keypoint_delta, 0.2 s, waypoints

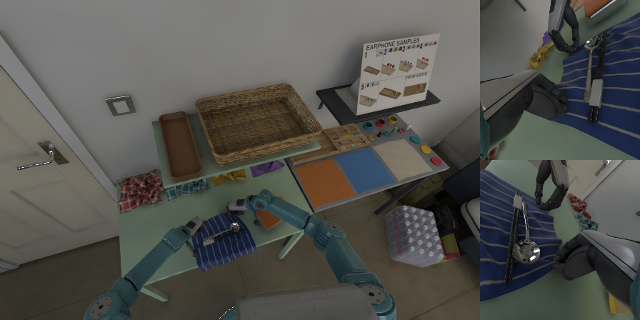R 40 1082 450, -4 100 0, -96 -4 28, 0, tips 16 44 121, 21 57 124, 4 56 123. L -129 1081 360, 2 100 4, -39 5 -92, 5, tips 15 -39 124, 21 -57 125, 4 -60 125. Base. Camera 1095, 5 81 58, 100 -6 0

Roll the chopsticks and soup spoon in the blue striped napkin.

R500501500500500500500500500t502515494i499487495m500496499 L500502500501500504497500495t503479492i499513494m500507497
